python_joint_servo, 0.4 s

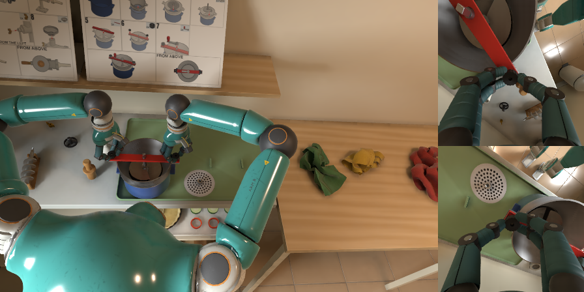R joints 116 45 -90 101 -70 78 120, 422 -36 172, -1 0 -100, -73 69 1, 15, tips 0 -17 145, 12 15 146, -12 16 147. L joints 83 64 -53 123 -82 100 -123, 371 172 171, 0 0 -100, -94 35 0, 15, tips 0 18 145, 12 -14 146, -12 -16 146. Torso joints 475. Base. Camera -162 -180 1033, 61 1 -79, 18 -98 13
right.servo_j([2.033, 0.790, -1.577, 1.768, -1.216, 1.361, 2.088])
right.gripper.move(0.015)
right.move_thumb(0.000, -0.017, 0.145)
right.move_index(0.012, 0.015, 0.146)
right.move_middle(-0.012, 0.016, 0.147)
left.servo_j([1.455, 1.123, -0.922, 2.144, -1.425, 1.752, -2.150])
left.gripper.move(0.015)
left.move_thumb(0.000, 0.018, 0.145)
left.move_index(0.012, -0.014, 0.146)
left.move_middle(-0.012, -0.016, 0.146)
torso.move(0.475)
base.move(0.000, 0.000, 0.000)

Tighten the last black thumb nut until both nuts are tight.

right.servo_j([2.091, 0.789, -1.658, 1.769, -1.167, 1.303, 2.782])
right.gripper.move(0.000)
right.move_thumb(0.000, -0.014, 0.144)
right.move_index(0.012, 0.013, 0.145)
right.move_middle(-0.012, 0.014, 0.146)
left.servo_j([1.423, 1.107, -0.881, 2.139, -1.438, 1.783, -2.867])
left.gripper.move(0.001)
left.move_thumb(0.000, 0.015, 0.144)
left.move_index(0.012, -0.012, 0.145)
left.move_middle(-0.012, -0.014, 0.145)
